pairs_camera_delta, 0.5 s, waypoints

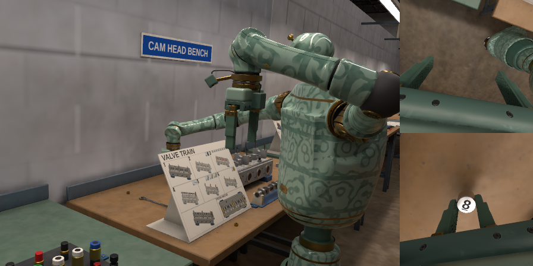R -136 195 1733, -7 98 17, 98 4 17, 31. L 98 17 840, -6 98 16, 51 -11 85, 110. Base. Camera 534, 6 -99 -16

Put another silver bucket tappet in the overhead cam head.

R: position x=+167 y=-78 z=+57 rotation rx=-1.5 ry=+16.3 rz=+2.7 grip=-10 | L: position x=+1 y=+0 z=+0 | base forward=+0 left=+0 turn_left=+0.0
